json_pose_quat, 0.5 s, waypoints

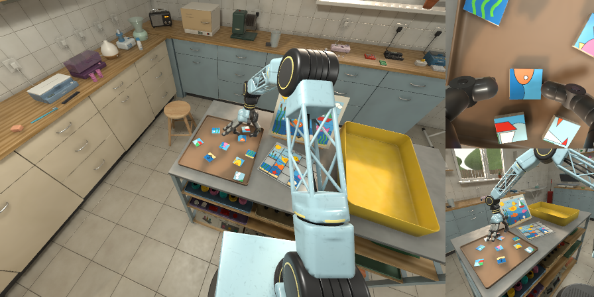R 767 186 50, -25 4 -97, -1 100 4, 50, tips 0 -38 159, 30 122 159, 0 35 161, -30 122 159. Base. Camera 16 214 844, 62 8 -78, 14 -99 0
{"arm": {"position": [0.767, 0.186, 0.050], "rotation": [0.125, 0.008, -0.992, -0.020], "gripper": 0.050, "thumb": [0.000, -0.038, 0.159], "index": [0.030, 0.122, 0.159], "middle": [0.000, 0.035, 0.161], "ring": [-0.030, 0.122, 0.159]}, "base": [0.000, 0.000, 0.000]}

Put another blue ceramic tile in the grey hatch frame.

{"arm": {"position": [0.776, 0.197, 0.036], "rotation": [0.121, 0.010, -0.992, -0.022], "index": [0.030, 0.125, 0.157], "middle": [0.000, 0.036, 0.162], "ring": [-0.030, 0.124, 0.157]}, "base": [0.000, 0.000, 0.001]}
